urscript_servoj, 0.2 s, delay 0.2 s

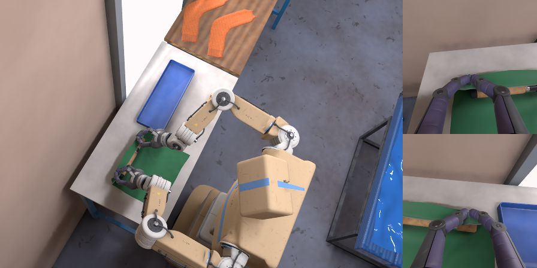R joints 102 8 -120 92 -50 -41 -105, 579 -97 75, 77 7 -63, 9 -100 0, 0, tips 0 -9 147, 0 5 147. L joints 101 6 -119 90 -53 -43 -101, 578 92 74, 79 -4 -62, -5 -100 0, 0, tips 0 8 147, 0 -7 147. Torso joints 434. Base. Camera 282 463 1771, 3 -39 -92, -89 -44 15
servoj([1.7857, 0.1346, -2.0883, 1.5978, -0.8647, -0.7094, -1.8347]) # right
rq_move(255) # right
set_thumb([0.000, -0.009, 0.147]) # right
set_index([0.000, 0.005, 0.147]) # right
servoj([1.7643, 0.0968, -2.0726, 1.5780, -0.9221, -0.7524, -1.7690]) # left
rq_move(255) # left
set_thumb([0.000, 0.008, 0.147]) # left
set_index([0.000, -0.007, 0.147]) # left
set_torso([0.434])
set_base([0.000, 0.000, 0.0000])

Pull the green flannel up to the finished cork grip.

servoj([1.7031, 0.1346, -2.1718, 1.7700, -0.8413, -1.0235, -1.7395]) # right
set_thumb([0.000, 0.019, 0.130]) # right
set_index([0.000, -0.031, 0.121]) # right
servoj([1.6866, 0.0901, -2.1353, 1.7415, -0.9589, -1.0226, -1.6380]) # left
set_thumb([0.000, -0.021, 0.130]) # left
set_index([0.000, 0.032, 0.121]) # left
